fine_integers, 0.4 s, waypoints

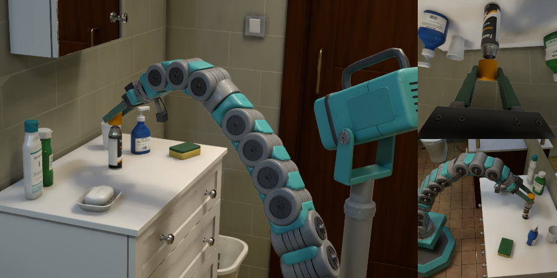R 767 9 886, 79 3 -61, -3 100 0, 38. Camera -573 1308 1402, 58 -76 -30, -78 -62 4
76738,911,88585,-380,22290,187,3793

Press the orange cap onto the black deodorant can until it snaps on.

76725,842,86291,-403,22334,175,8
